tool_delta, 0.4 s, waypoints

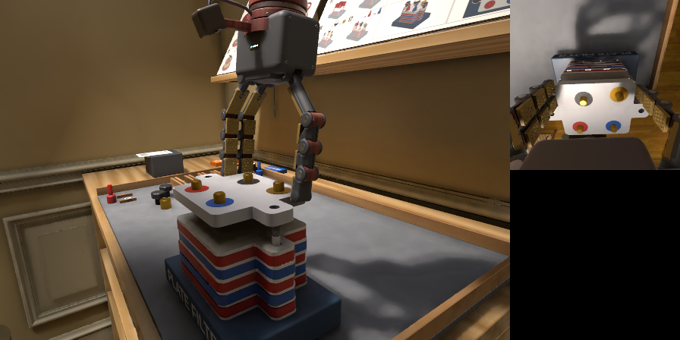R 7 98 355, -12 99 -7, 53 1 -84, 119. Camera 252, -1 23 97, 100 4 0

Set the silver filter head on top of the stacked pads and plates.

R502500508500499500491
